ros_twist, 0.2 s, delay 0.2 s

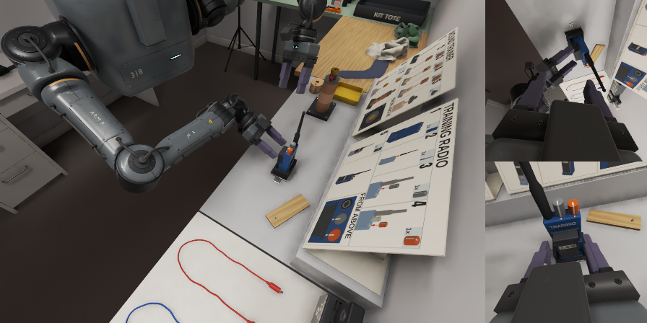R 455 165 103, 85 20 -49, 23 -97 0, 57. L 404 262 275, 18 -41 -90, 95 -18 27, 67. Base. Camera 717 -269 673, -43 43 -80, 71 71 0

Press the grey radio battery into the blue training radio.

right_twist: {linear: {x: -0.103, y: -0.023, z: 0.143}, angular: {x: 0.00, y: 0.00, z: 0.00}}
right_gripper: {position: 0.057}
left_twist: {linear: {x: 0.000, y: 0.000, z: 0.000}, angular: {x: 0.00, y: 0.00, z: 0.00}}
left_gripper: {position: 0.067}
cmd_vel: {linear: {x: 0.000, y: 0.000}, angular: {z: 0.00}}
